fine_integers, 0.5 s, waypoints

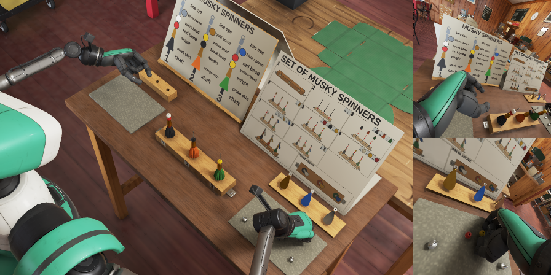R 551 -361 1, 0 0 -100, 94 -34 0, 11, tips 17 28 106, 17 66 108, 6 44 74, -10 40 66, -21 39 59. L 541 257 178, 12 -86 -50, -99 -13 0, 14, tips 15 -27 124, 15 -68 126, 6 -43 74, -10 -40 66, -21 -39 60. Base. Camera -10 -590 1181, 42 43 -80, 72 -69 1
55087,-36128,88,25688,18069,83,1117,1696,2848,10643,1741,6553,10767,608,4376,7371,-1026,3991,6588,-2129,3906,5935,54129,25720,17781,17058,-14930,9856,1410,1468,-2650,12423,1499,-6779,12560,634,-4342,7436,-995,-3985,6573,-2125,-3890,5973,0,0,0

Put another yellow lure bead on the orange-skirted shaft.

55058,-36163,-39,25698,18070,49,256,1796,3348,10643,1771,5846,10748,605,4393,7396,-1032,3980,6583,-2093,3912,5943,54155,25701,17791,17059,-14928,9852,1402,1480,-2645,12425,1461,-6685,12553,621,-4340,7413,-1002,-3998,6555,-2136,-3934,5927,0,13,-1
